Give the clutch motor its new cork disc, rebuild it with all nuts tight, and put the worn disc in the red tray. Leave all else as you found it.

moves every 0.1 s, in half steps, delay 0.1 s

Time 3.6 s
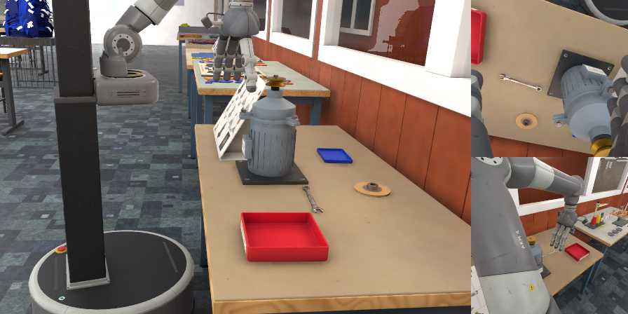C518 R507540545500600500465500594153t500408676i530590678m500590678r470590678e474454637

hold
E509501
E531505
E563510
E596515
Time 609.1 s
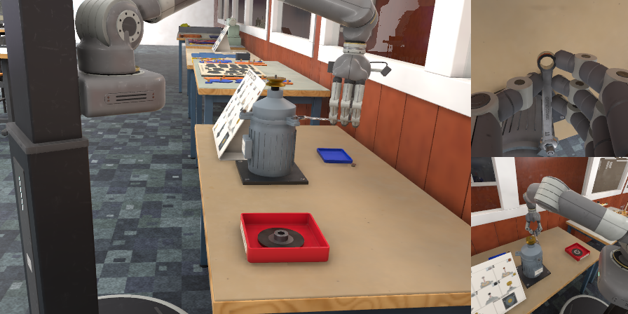C518 R584566561497600493467493406008t500481675i530513678m500512678r470513679e492473584

R484478495500482498500e484480504
R475500492500472498500
R467522485502460498500
R464536480502450498500m500493497r500490495
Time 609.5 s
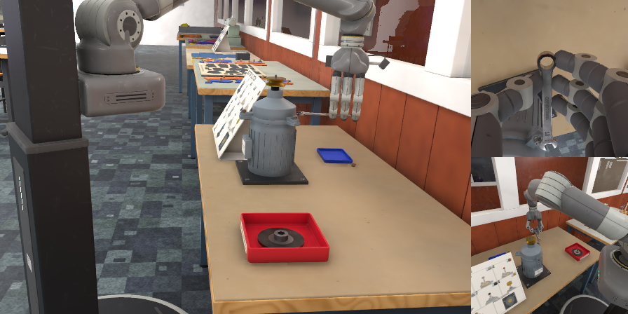C518 R582562560499600493477493403008t500481675i530513678m500512678r470513679e488468584

R464542478502444498500
R465542485502444498500
R467542487502444498500
R469542485502442498500
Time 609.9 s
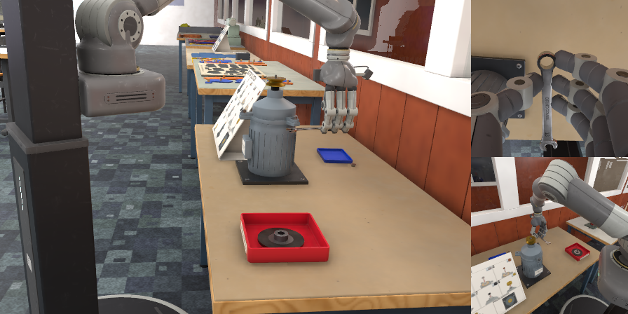C518 R573572556503600496521495402008t500481675i530513678m500512678r470513678e485461582

R471542485502444500500
R475542486502444500500
R477544488502444498500e517486473
R479546488504444500500e523492472
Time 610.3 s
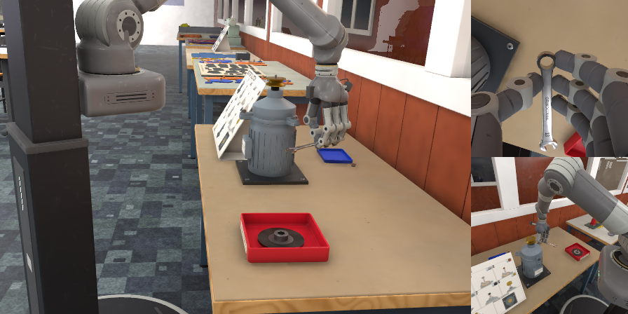C518 R567582552505600499561496421008t500481675i530513678m500512678r470513678e486455576

R481548488504444500500
R485550491504444500500
R485552493502444502500
R489556493502444502500
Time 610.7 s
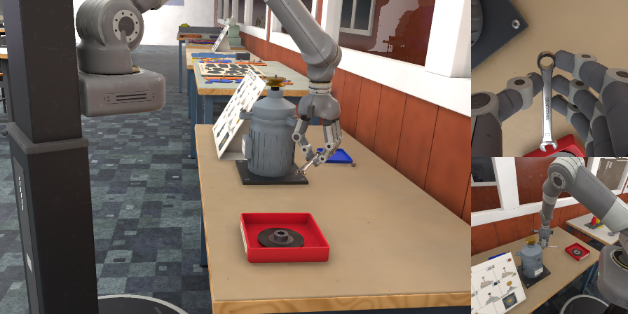C518 R563593550504600504589498454008t500481675i530513678m500512678r470513678e493454569

R492562495504444500500
R494562495504448500500
R496554498502466502500
R500544500
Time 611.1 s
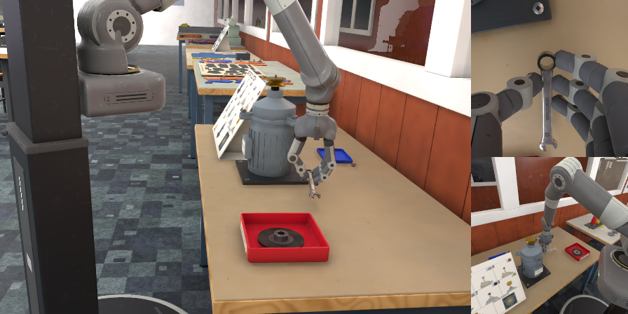C518 R560606549501600507600500495008t500481675i530513678m500512678r470513678e502459561

R500530500500498500500
R500518500t500514495i500491497m500494498r500492497
R500508498t500505498i500497499m500498499r500497499
Rt500499500i500501500m500501500r500501500
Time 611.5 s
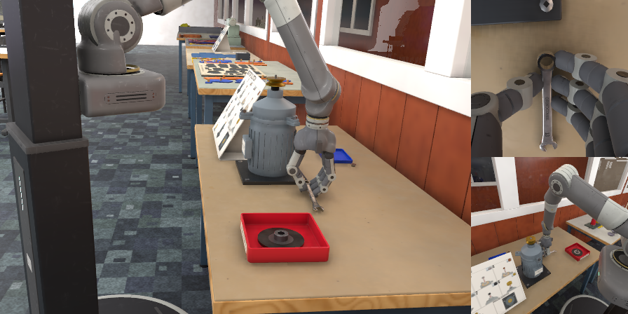C518 R560614549499600508600501501008t500481675i530513678m500512678r470513678e507464560

Rt500498500i500502500m500502500r500503500
Rt500497500i500503500m500504500r500504500
Rt500496500i500504500m500504500r500505500
Rt500491500i500511500m500512500r500513500
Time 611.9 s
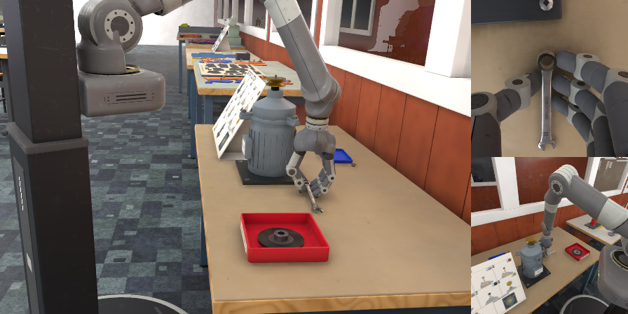C518 R560614549500600508600500501012t500478676i530515678m500514678r470515678e507464560

Rt500494500r500514500
Rt500497500i500507500r500508500
Rr500502500
hold
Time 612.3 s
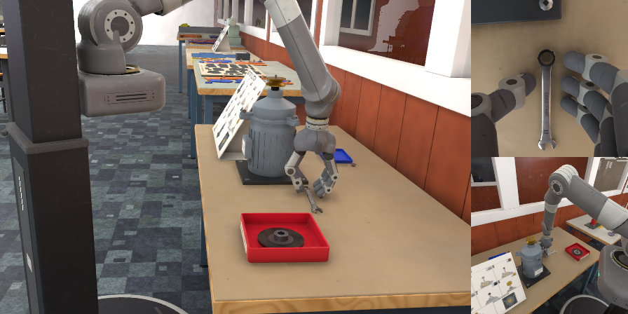C518 R560614549500600508600500500029t500472676i530525678m500524678r470527678e507464560

hold
hold
hold
R500500502
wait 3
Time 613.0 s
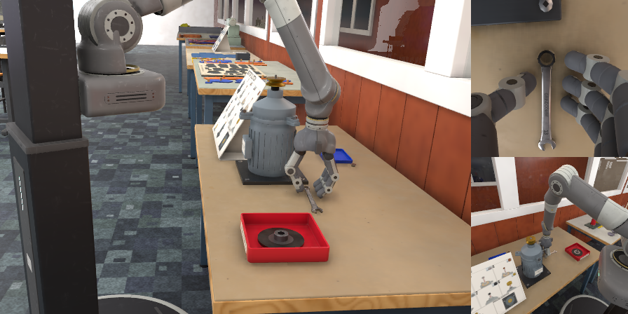C518 R560614549500600508600500500030t500472676i530525678m500526678r470526678e507464560

R500480500
R500458500
R504452502
R506460505498498500500e479482512
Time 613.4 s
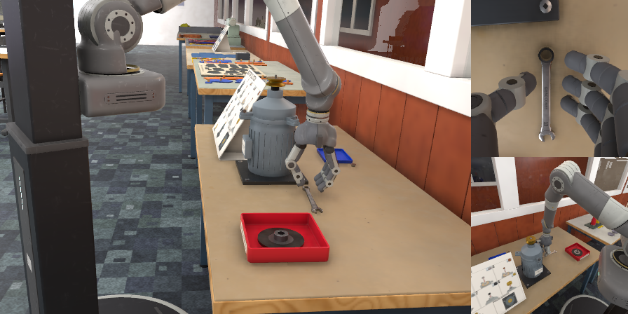C518 R561608549500600508600500500030t500472676i530525678m500526678r470526678e505461560

R506478503e487492513
hold
hold
hold
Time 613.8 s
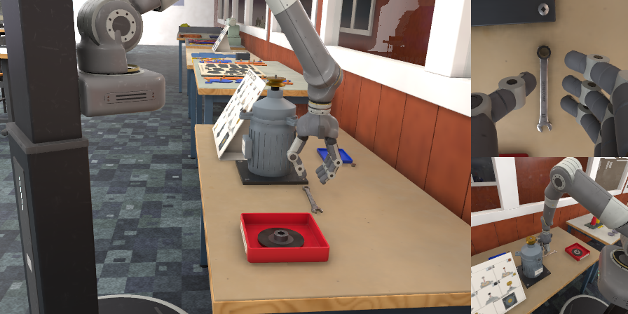C518 R561604550500600507600500501030t500472676i530525678m500526678r470526678e502458562

Rt500499500i500501500r500500501
Rt500491503i500515503m500509503r500514504
Rt500470507i500539506m500530506r500545504
Rt500449504i500571495m500546504r500578491
Rt500444497i500575483m500554497r500581477
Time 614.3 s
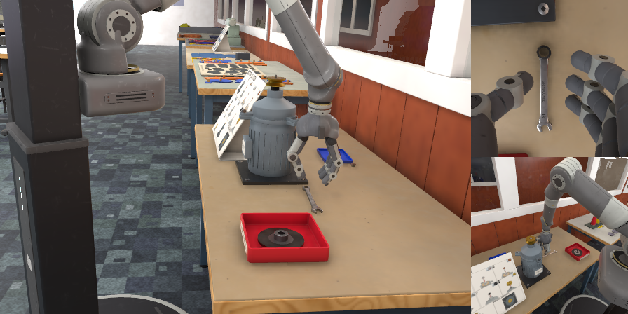C518 R561604550500600507600500501038t500468677i530533680m500530680r470533680e502458562

Rt500461495m500539494
hold
Rt500488496i500516489r500510492
Ri500512490m500503499r500506496
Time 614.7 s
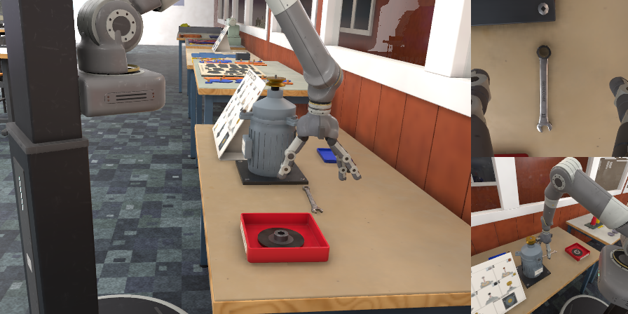C518 R561604550500600507600500501152t500412678i530612667m500588679r470619661e502458562

Rt500501498m500497499
R504500504t500512500m500489500
R505498507500498500500i500502498m500488500
R507498507t500510499m500489500
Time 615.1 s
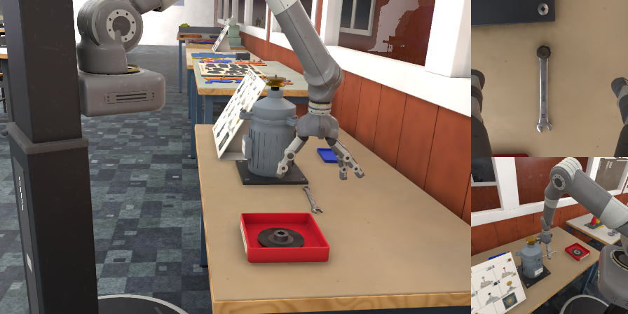C518 R562604550500600507600500501153t500409677i530623658m500587678r470625657e502458562

R509498507t500508499m500489500
R509498509t500507499m500489500
R511498509498498500500t500506500m500489500
R511498509t500507500m500489500
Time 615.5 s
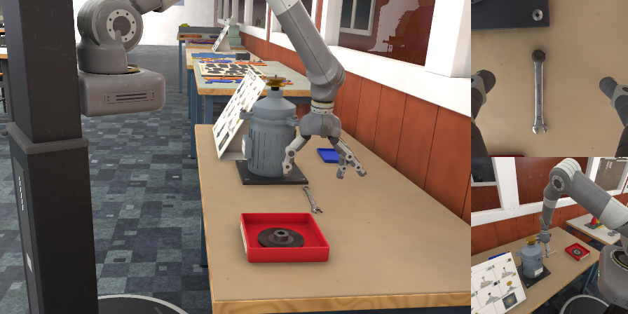C518 R563604552500600507600500502126t500423676i530624657m500572678r470625657e502459563

R513498511t500507500m500489500
R513498511500498500500t500508500m500489500
R513498513t500508500m500489500
R515496513498498500500t500509500m500488499
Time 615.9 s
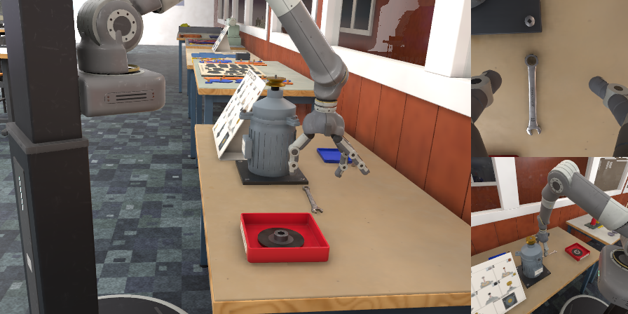C518 R566603554500600506600500504103t500431676i530624657m500557678r470625657e502461564

R517496514498496500500t500509500m500488494
R517496516t500509499m500488488
R517498514498498500500t500509499m500487483
R519496516498496500500t500509499m500489487
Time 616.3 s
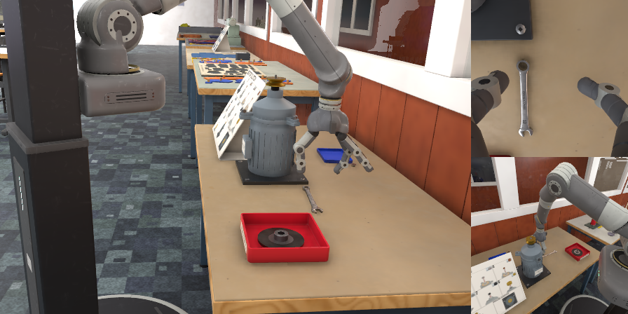C518 R570602557500600505600500506079t500440676i530624657m500542673r470625657e502463566

R518496518t500510499m500490493
R519496516498498498500t500512491m500497498
R517498514498496498500t500512488m500495500
R517496516t500513484
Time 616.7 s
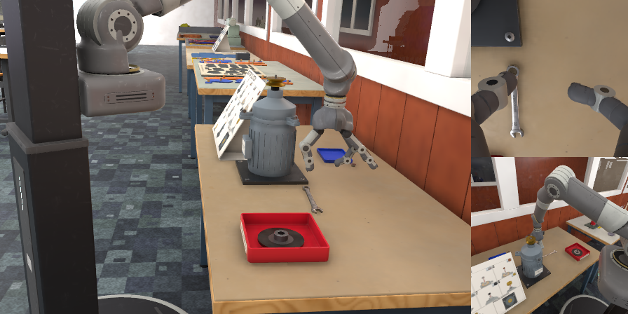C518 R574602561500600503600500508055t500452674i530624657m500530660r470625657e502465568

R519496516500498500500t500512489m500497500
R519496516498496500500t500509493
R519498516498496500500t500507498
R517498516498498500500t500495505i500500501m500497499r500499501
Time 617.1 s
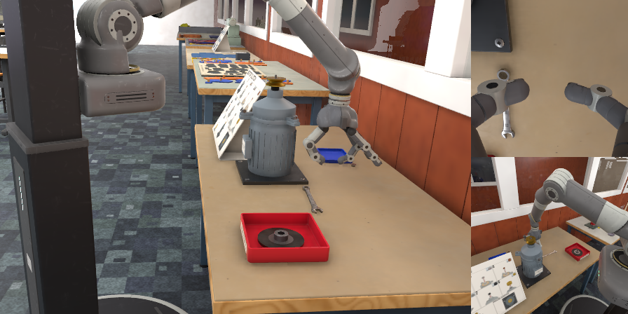C518 R578601564500600502599500511037t500467658i530624657m500527660r470625657e503468569

R515496513498498500500t500498504i500497503m500491497r500495504
R515496513t500503500i500500501m500501500r500500501
R515498513500498500500t500505497m500502501r500501499
R515498511i500501499
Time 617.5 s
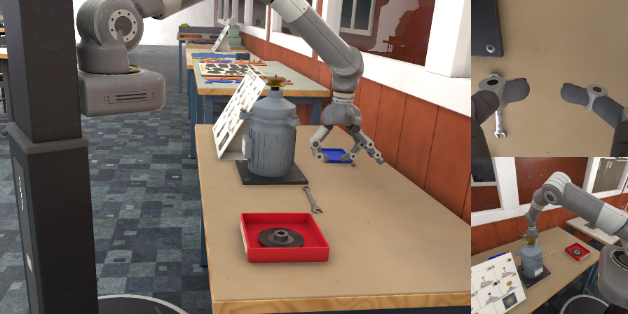C518 R582600568500600501599500512032t500467661i530623658m500522659r470622659e504471570

R513496511500498498500
R511496509i500502498m500501500
R511498509498498500500
R511500507i500504496
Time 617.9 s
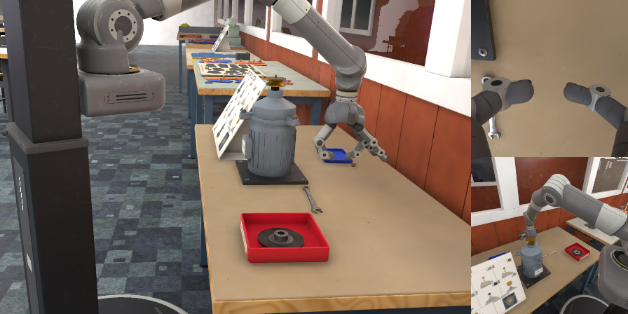C518 R584600570500600501599500514032t500471658i530622660m500526660r470624657e504472570

R509498509500498500500
R507496507
R508498505
hold
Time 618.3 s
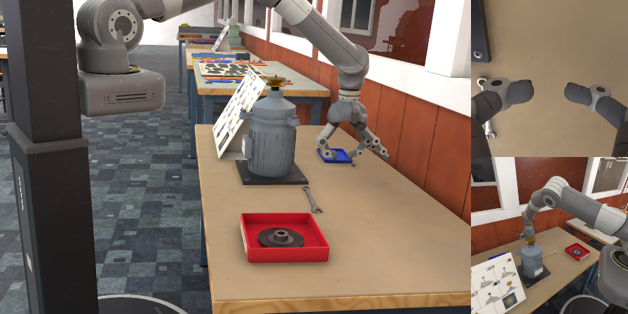C518 R586599572500600500599500515032t500471658i530622659m500526660r470624657e505474571

R500500502
hold
hold
B501500499
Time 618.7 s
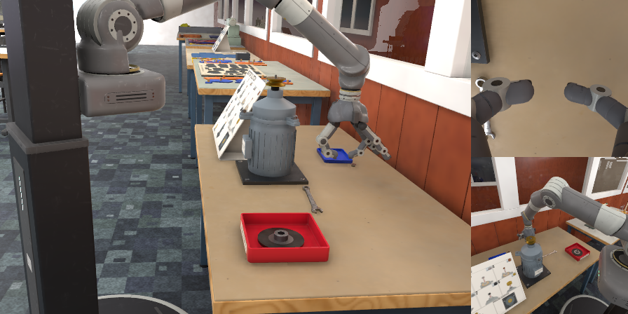C518 R587599572500600500599500515032t500471658i530622659m500526660r470624657e505475571

B510500499
B525500500
B538500501
B543500500
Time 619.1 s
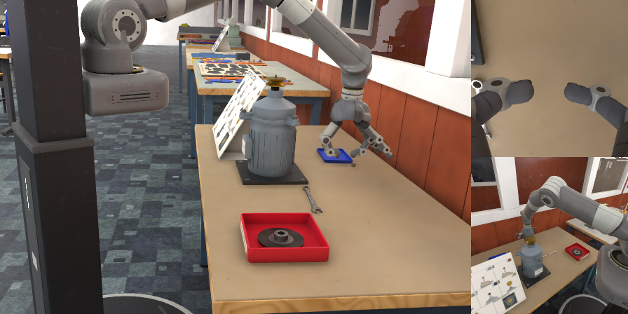C518 R591599575501600501599499515032t500471658i530622659m500526660r470624657e509474573

B538500500
B525500500
hold
hold
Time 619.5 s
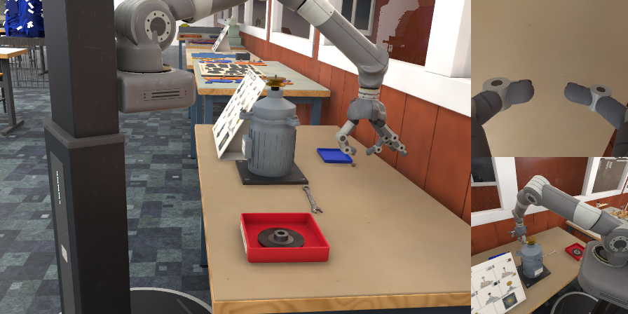C518 R604600584500600500599500515032t500471658i530622659m500526660r470624657e522475583

hold
hold
R502502502
hold
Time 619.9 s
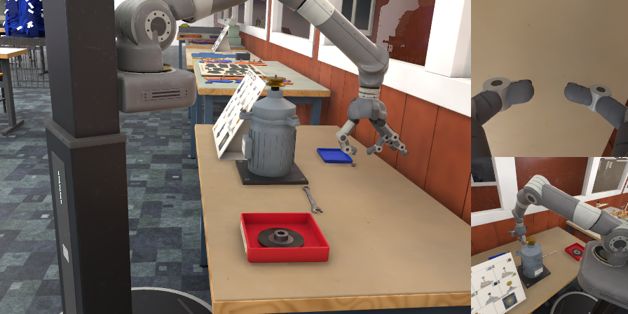C518 R604599584500600500599500515032t500471658i530622659m500526660r470624657e522475583

hold
hold
R502506522
R504514547
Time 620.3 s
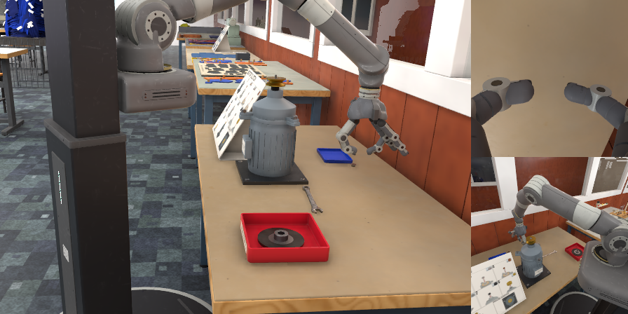C518 R604599584500600500599500515032t500471658i530622659m500526660r470624657e522475583

R506522567
R509526579
R510528585
R508528583
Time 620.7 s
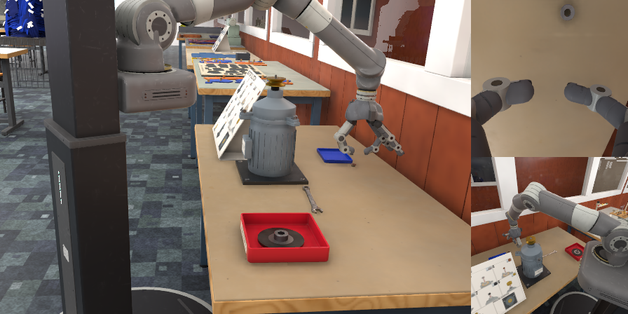C518 R606603596500600500599500515032t500471658i530622659m500526660r470624657e522483587

R507522571
R505516553
R503508528
hold
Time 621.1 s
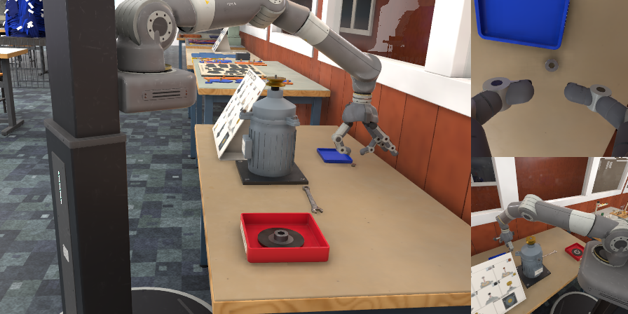C518 R607608613500600500599500515032t500471658i530622659m500526660r470624657e523494590

R500498500
hold
R500502502
R502518500
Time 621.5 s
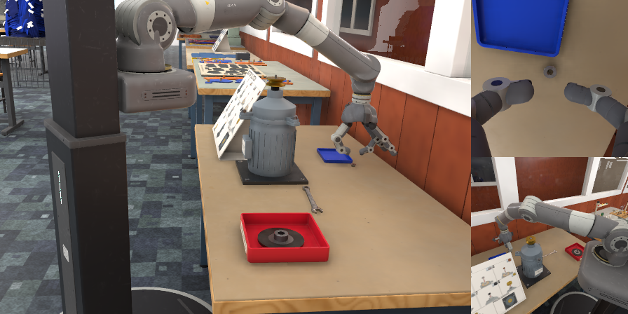C518 R607609615500600500599500515032t500471658i530622659m500526660r470624657e523495590

R504532500
R504534500
R500528500
R500522500
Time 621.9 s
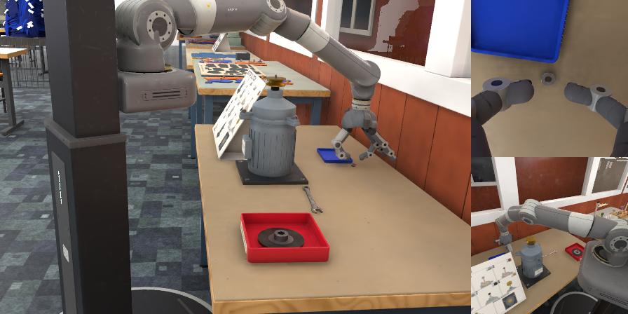C518 R608614615500600500599500515032t500471658i530622659m500526660r470624657e524500590

R500516500
R500508500
hold
hold
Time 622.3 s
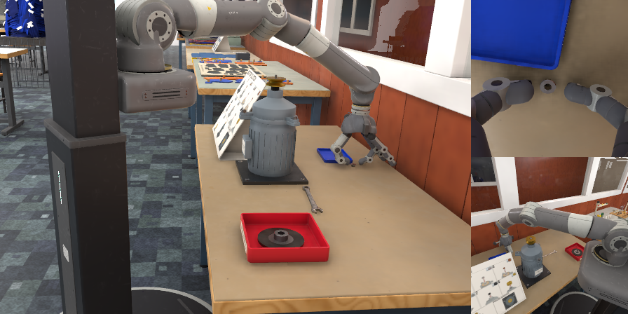C518 R608618615500600500599500515032t500471658i530622659m500526660r470624657e525502589

Rt500504500i500503497m500496500
Rt500505500m500495500
Rm500495500
Rt500504500i500503497m500495500
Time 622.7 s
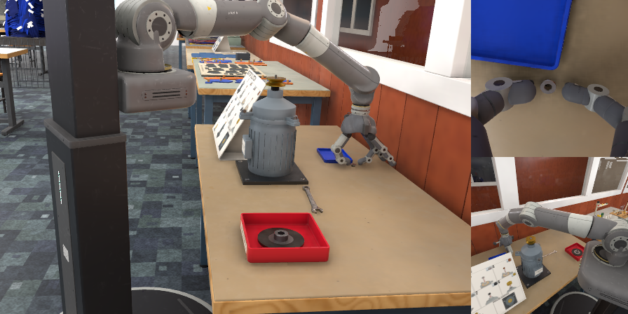C518 R608618615500600500599500515026t500474658i530621660m500523660r470624657e525502589

Rt500503500m500495500
Rt500503500m500495500
Rt500503500m500495500
Rt500504500m500495500
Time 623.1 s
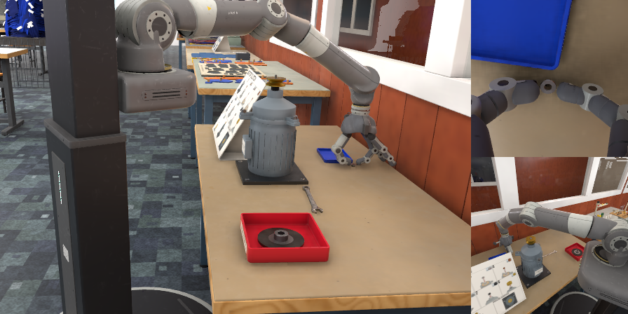C518 R608618615500600500599500515018t500477658i530621661m500518660r470624657e525502589

Rt500504500m500495500
Rt500504500m500495500
Rt500504500m500495500
Rt500500499m500498499
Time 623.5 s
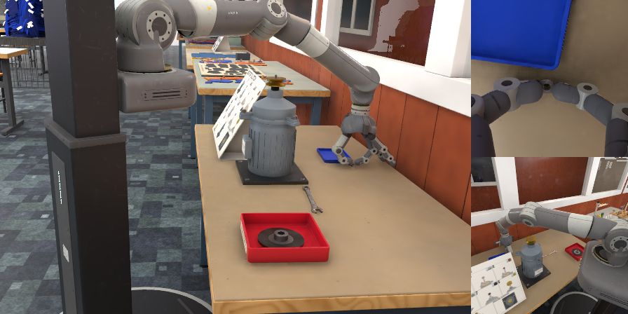C518 R608618615500600500599500515010t500481659i530621661m500513660r470624657e525502589

Rt500503498i500502498m500495497r500497503
Ri500499501r500493506
Rt500504498i500497502m500495497
Ri500497503r500492506
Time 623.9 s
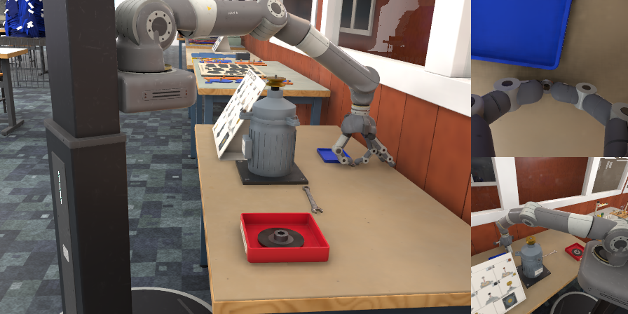C518 R608618615500600500599500515008t500481658i530619662m500512660r470622659e525502589

Ri500497502r500492506
Ri500494504r500492506
Rr500492505
Ri500494504
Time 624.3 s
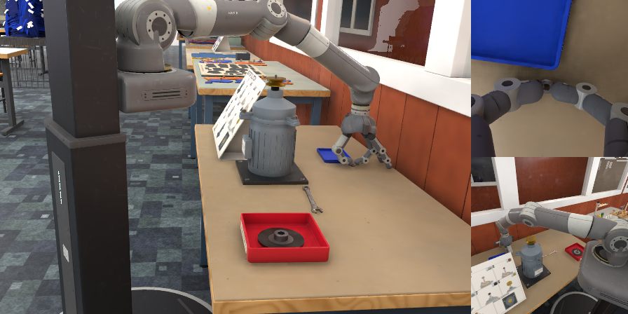C518 R608618615500600500599500515008t500481658i530615665m500512660r470613666e525502589

R500492500i500494504
R500484500r500496502
R500472500
R498464496500498500500
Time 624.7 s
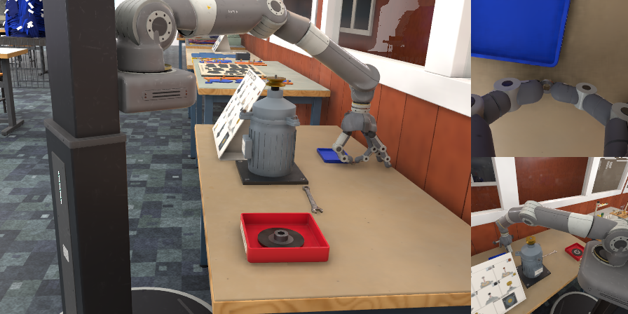C518 R608616615500600500599500515008t500481658i530608670m500512660r470607670e524501589

R495464485500496500500
R495468469498494502500
R491478447498492502500e494458495
R487490426500490500500e495452491
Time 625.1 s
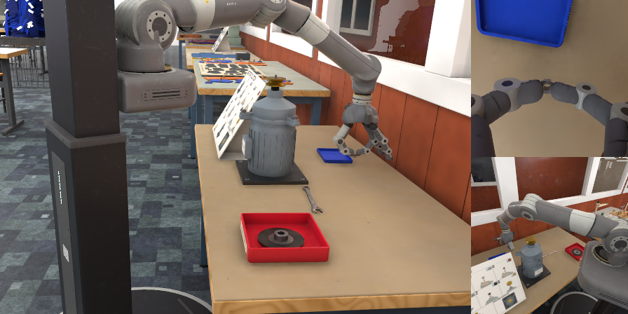C518 R607608610500600500598500519008t500481658i530607670m500512660r470606670e523493589

R484498418500488500500
R482502414500486502500
R484506412500484502500
R484506412500484500500
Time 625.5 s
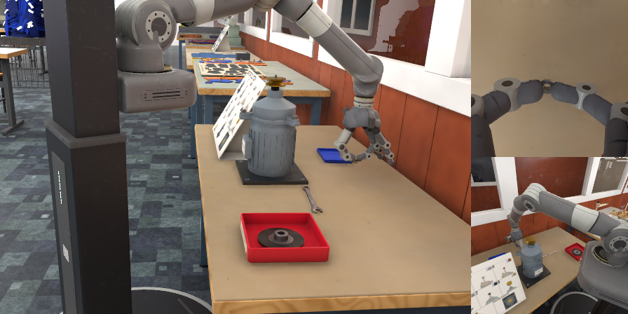C518 R604608594500600500596500527008t500481658i530607670m500512660r470606670e523482586

R482508414498484500500
R482508414498484500500
R484508414500484500500
R484508414500484502500
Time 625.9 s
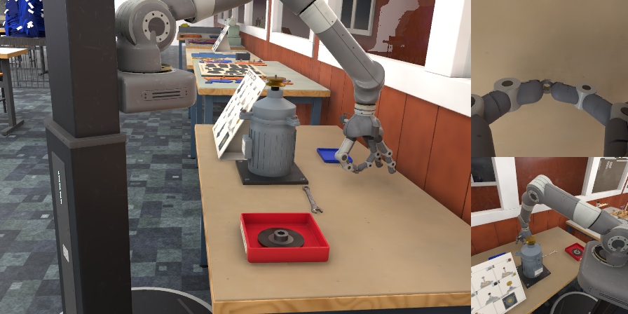C518 R600610575501600500592500539008t500481658i530607670m500512660r470606670e526475577

R482508414500484502500
R484508414500484500500
R484508412498486500500e516486455
R484508414498486502500e516490455
